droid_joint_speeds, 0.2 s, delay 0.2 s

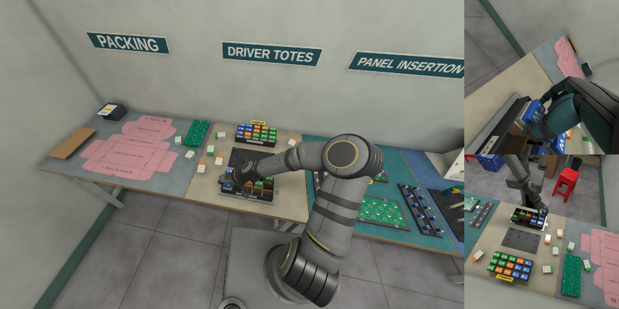R joints 25 43 52 128 29 -1 -104, 375 233 65, 18 -2 -98, 12 99 0, 25, tips 13 13 105, 13 65 105, 6 36 61. Torso joints 539. Base. Camera 15 168 751, 62 7 -78, 12 -99 0

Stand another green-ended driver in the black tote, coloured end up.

[-0.19, -0.34, -0.06, -0.21, 0.01, 0.31, 0.09, 0.63, -0.001, -0.020, 0.001, 0.000, 0.025, 0.000, 0.000, 0.001, 0.006, 0.000, 0.000, 0.000, 0.00]
